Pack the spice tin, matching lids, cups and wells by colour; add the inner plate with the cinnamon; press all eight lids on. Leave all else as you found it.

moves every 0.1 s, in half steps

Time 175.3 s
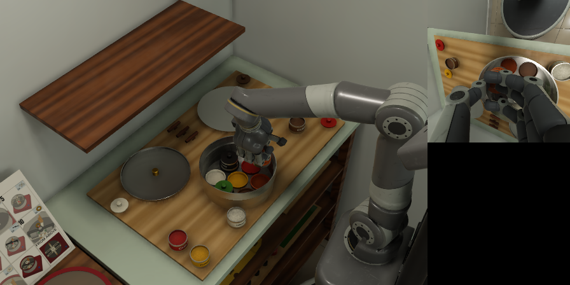C547 R524789508518595527446532422009t500471681i530484652m500503670r470484652e593691444

R497508493
R500504498
R500502500
hold
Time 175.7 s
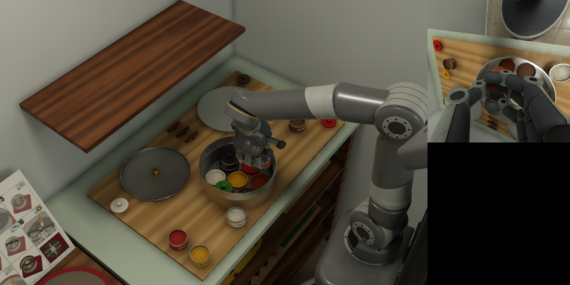C547 R524791507518595526446532422009t500471681i530484652m500503670r470484652e593691444

hold
hold
R502512502
R503528505
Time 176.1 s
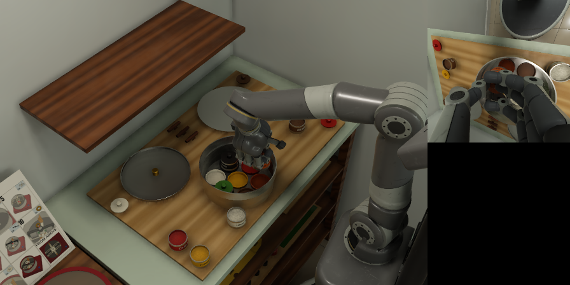C547 R524792507518595526446532422009t500471681i530484652m500503670r470484652e593691445

R502548502
R500562500
R500566500
R500564500
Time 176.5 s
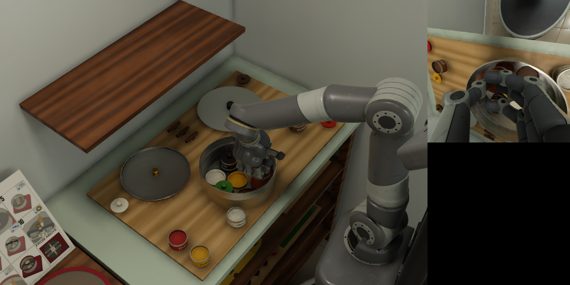C547 R524805508518595526446532422009t500471681i530484652m500503670r470484652e589691450

R500550500
R500536500
R502526498
R500520500
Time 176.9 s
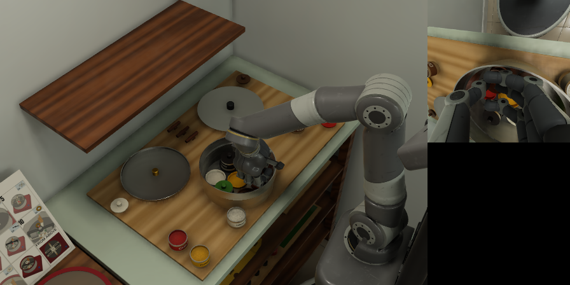C547 R524814508518595526446532422009t500471681i530484652m500503670r470484652e585692454

R500510500
hold
hold
Rt500482499m500489495
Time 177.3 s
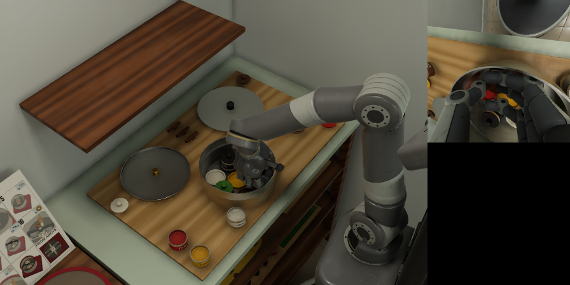C547 R524815508518595526446532422009t500470681i530484652m500503670r470484652e584692454

Rt500481499m500487493
Rt500482498m500486492
Rt500482497m500488492
Rt500480497m500494496
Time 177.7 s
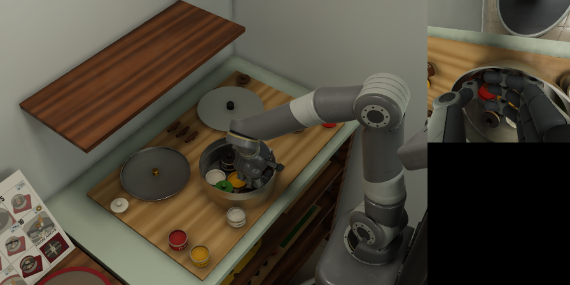C547 R524815508518595526446532422015t500449679i530484652m500488662r470484652e584692454

Rt500484498m500502502
Rt500491499m500512508
Rt500491499m500515509
Rt500490499m500515509
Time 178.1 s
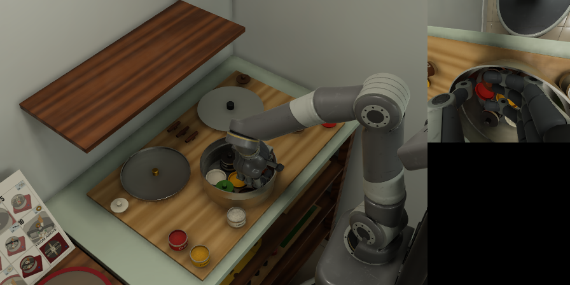C547 R524815507518595526446532422036t500439678i530484652m500498669r470484652e584692454

Rt500490499m500514507
Rm500502501
Rm500494496
Rm500488492
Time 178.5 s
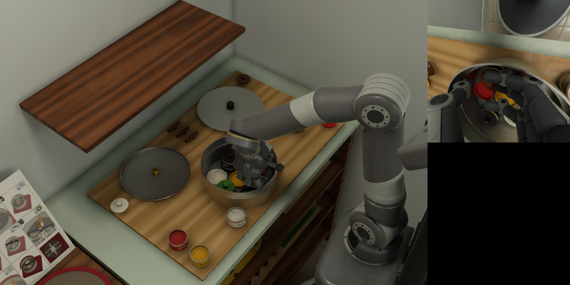C547 R524815507518595526446532422043t500434678i530484652m500501670r470484652e584692454

Rm500490493
R502500500500500500500m500496498
Rm500501501
R500492500
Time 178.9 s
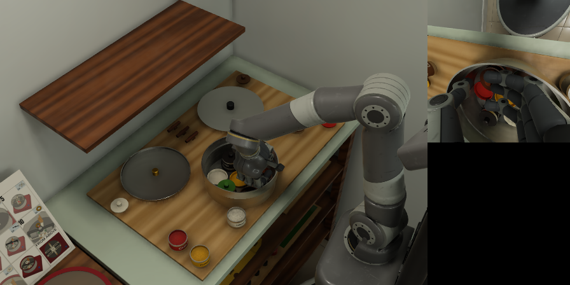C547 R524815507518595526447532422038t500433677i530484652m500494666r470484652e585692454

R498482498m500502501
R497470495
R497460495m500501501
R482458495500494500500
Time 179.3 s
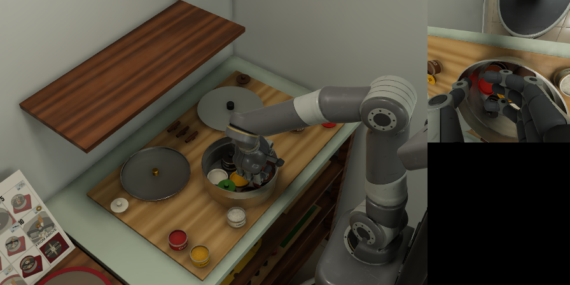C547 R524809507518595526446532422042t500430677i530484652m500496667r470484652e587692451

R457468492500486500500
R431476486500478498500
R412480481500472498500
R402482480500468500500
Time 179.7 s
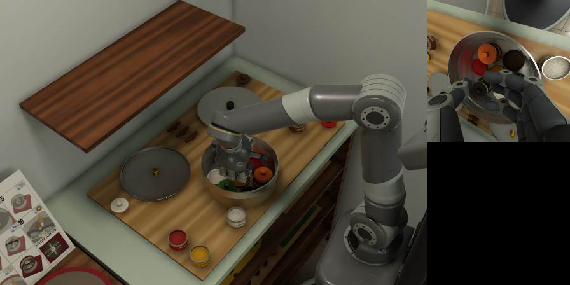C547 R507802503513595529462532413043t500430677i530484652m500496667r470484652e583693454

R400486479500466500500
R400492479500466502500e454516536
R398498479500466502500
R400506481500466502500
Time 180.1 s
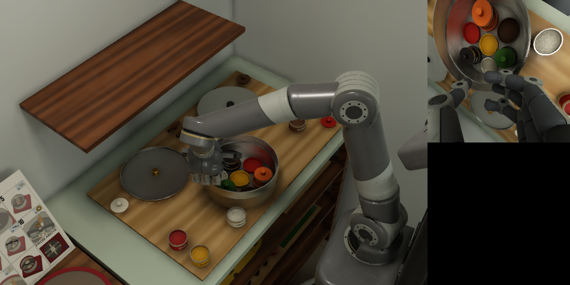C547 R484801499505595531486532406043t500430677i530483652m500496667r470484652e572696462

R400514481500466502500
R402520482500466502500
R402526482500466502500
R402528482500466502500
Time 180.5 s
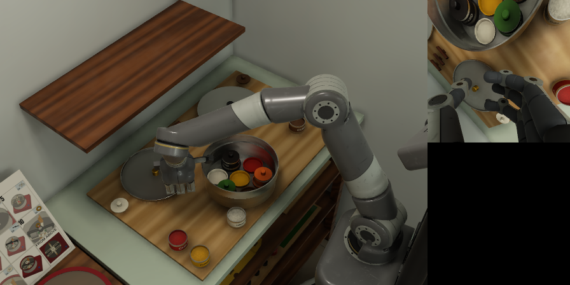C547 R461806494497595531511531406043t500430677i530484652m500496667r470484652e558703468

R402528482502466502500
R402530482502466502500
R404530482500466502500
R403532484500466502500
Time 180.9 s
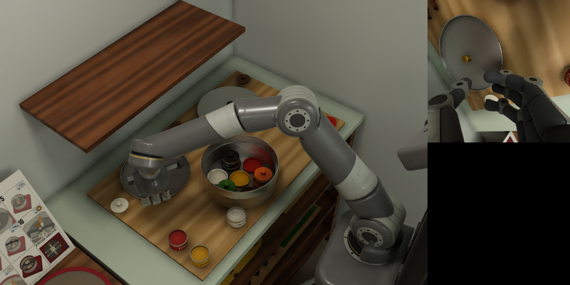C547 R440812490490595529535531412043t500430677i530484652m500496667r470484652e542714472

R403532484499466504500
R407532484499468504500
R417530488502472502500
R441530491502480502500
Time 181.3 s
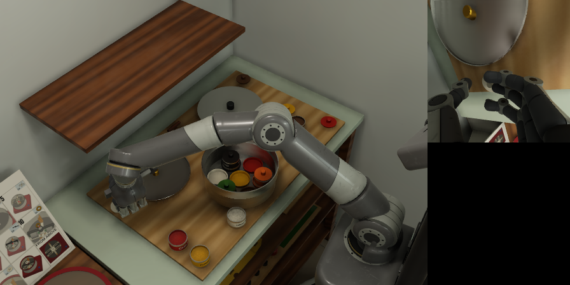C547 R420819486483595526554531422043t500430677i530483652m500496667r470484652e529727473

R468532495500490502500
R488526500499496504500
R498522502
R502516500
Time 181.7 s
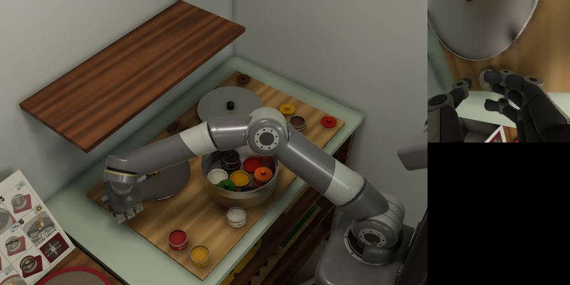C547 R417825486481595525556532423043t500430677i530484652m500496667r470484652e525732474

R502508502500500500500
R500502502
hold
hold
Rt500501499
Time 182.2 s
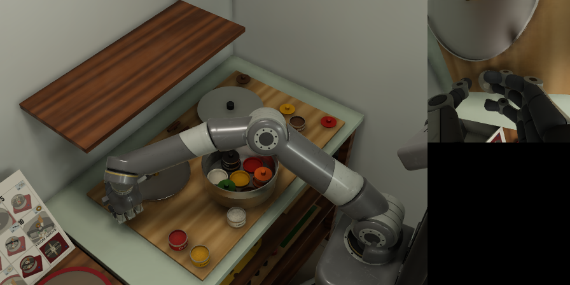C547 R417826486481595525556532423043t500430677i530483652m500496667r470484652e525732474

Rt500527501
Rt500526501
Rt500523501
Rt500519500
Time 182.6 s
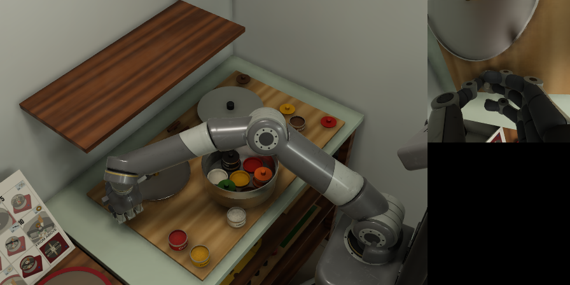C547 R417826486481595525556532423019t500454678i530483652m500496667r470484652e525732474

Rt500518500
Rt500517500
Rt500517499
Rt500518498m500498499
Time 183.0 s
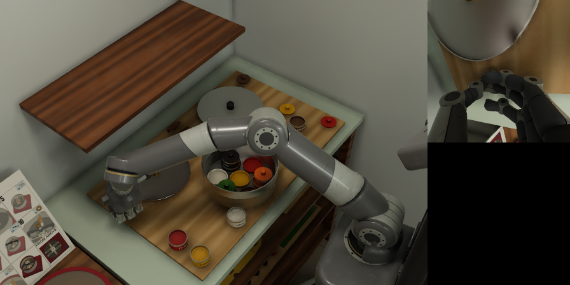C547 R417825486481595526556532423010t500466679i530483652m500500669r470484652e525732474

Rm500495497
Rm500490495
hold
Rm500489494
hold
R504494499m500489493
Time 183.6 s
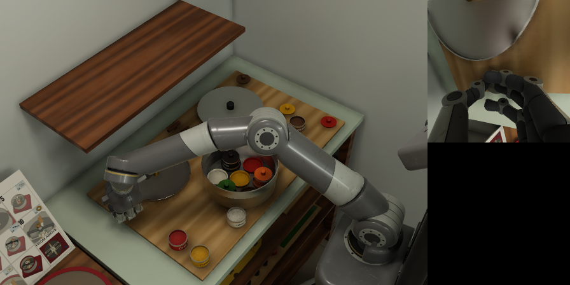C547 R417825486481595526556532423010t500468680i530483652m500501669r470484652e525732474

R510482497500504500500
R525474496500514500500t500513497
R544476490500524500500
R557480486500532498500e527466492
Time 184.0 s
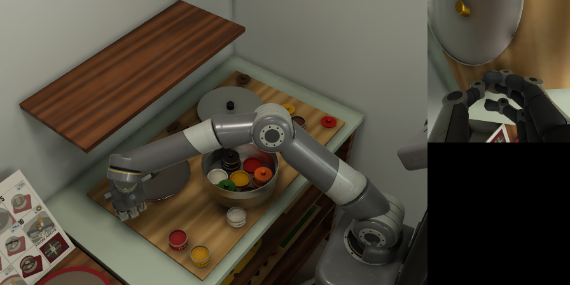C547 R423821485483595528547532418010t500469680i530484652m500502669r470484652e529726472

R565482485500536498500e530464490
R566484487498536500500
R567486485498536500500
R567486485500538498500
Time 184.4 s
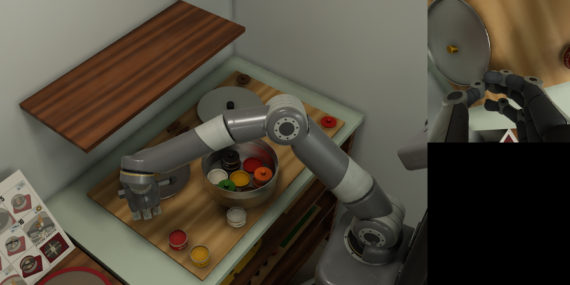C547 R438817482491595530523532408010t500469680i530483652m500502669r470484652e536718470

R567488485500538498500
R566488487500538498500
R568486490500538498500
R566488487498536498500
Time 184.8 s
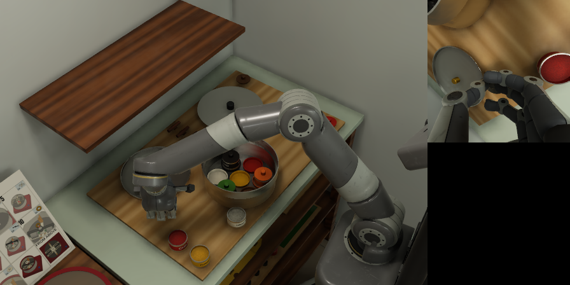C547 R453814479501595532496532405010t500469680i530483652m500502669r470484652e544711466

R567488485498536498500
R566488487500538498500
R566488487500538498500
R566488487500536498500
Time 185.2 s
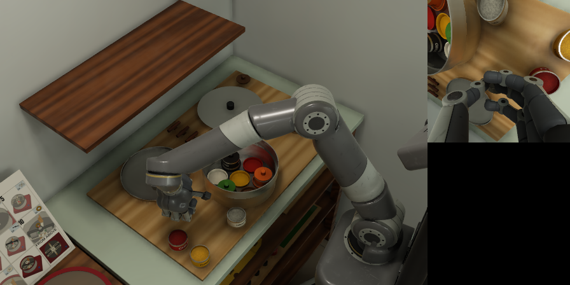C547 R468812476510595530469532410010t500469680i530484652m500502669r470484652e551705462

R566488489498536498500
R566488487498538500500
R568488488500538500500
R568488490500536498500
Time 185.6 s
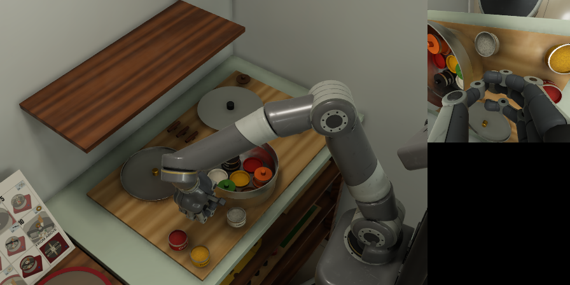C547 R484809473517595526445531423010t500469680i530483652m500502669r470484652e560700459

R568490492498536498500
R565492495498536498500
R561492497500534498500
R547500499500526498500
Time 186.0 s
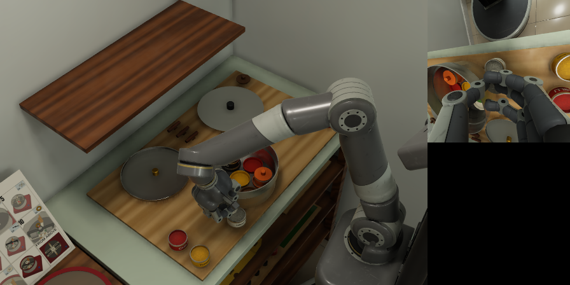C547 R498807472524595520426531441010t500469680i530483652m500502669r470484652e569696455

R530508500500516498500
R514516500498508500500
R504518501
R500514500500500498500
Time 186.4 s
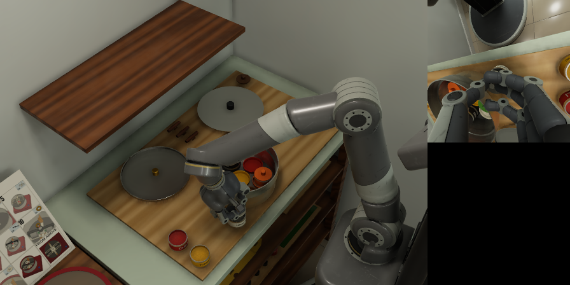C547 R503810472526595518422531446010t500469680i530483652m500502669r470484652e571695455

R500506500
hold
hold
hold
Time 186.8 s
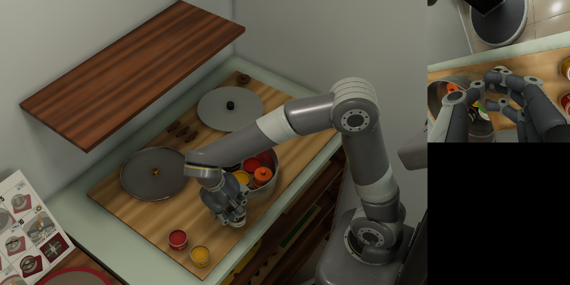C547 R503811472527595518422532446010t500469680i530483652m500502669r470484652e570696455

R500512502m500492497
R500522502m500488495
R500526502
R500526500500500502500m500487494
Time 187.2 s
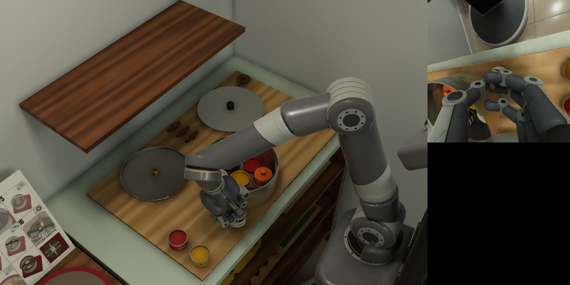C547 R503815472527595518422532446009t500470680i530483652m500502670r470484652e568697457

R500526500497500506500m500486492
R500526500495500507500m500486491
R500536500495500507500
R498544498493500509500m500493496
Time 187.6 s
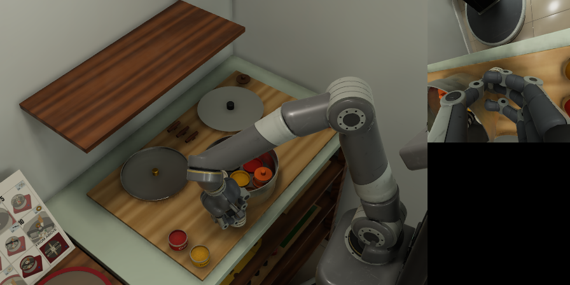C547 R502817472524596517421530447009t500466679i530483652m500499668r470484652e567696457

R500546500m500491496
Rm500491496
Rm500491496
Rm500491496
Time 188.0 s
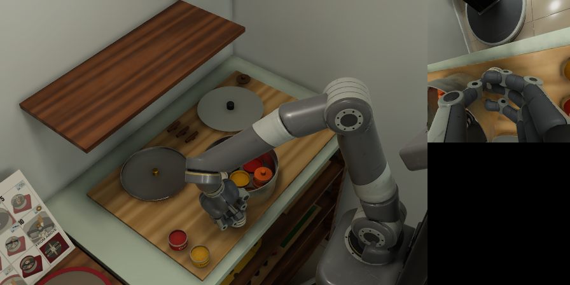C547 R502817472525595518421531447009t500464679i530483652m500496667r470484652e566697457

R506540503
R508528503493498507500
R508514503495498503500
R507498505498500502500
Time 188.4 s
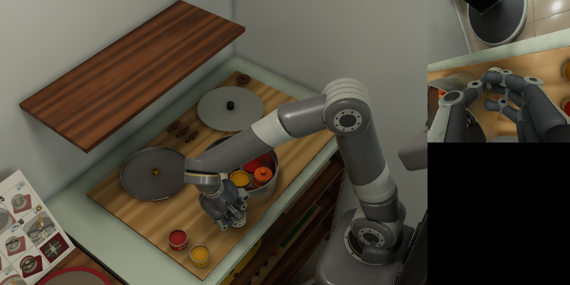C547 R502817472526595518422532447009t500464679i530483652m500497668r470484652e566697457

R507480505498500502500m500499499
R506456503m500497497
R502436500500500502500m500493494
R500428500m500488492
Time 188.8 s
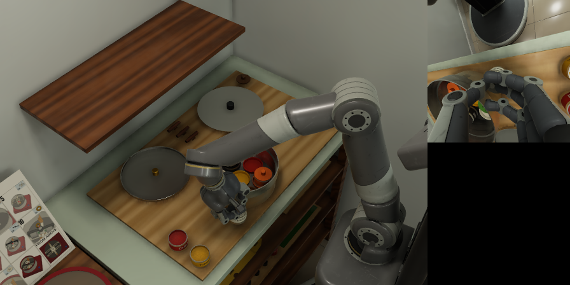C547 R503810472526595518422532446009t500469680i530483652m500502669r470484652e571695455

R498428500m500486491
R498434500500498500500m500486492
R499442504500496498500
R496460512500488498500
